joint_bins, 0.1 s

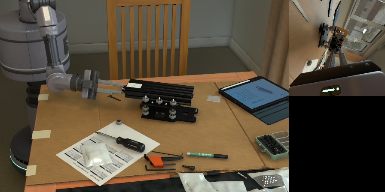R joints 77 80 80 96 94 -133, 378 -575 102, 92 -39 0, 20 48 85, 18. Torso joints 143. Camera 268 -1878 830, 14 85 -50, 99 -15 1

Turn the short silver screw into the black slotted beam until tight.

128 129 127 128 129 101 27 128
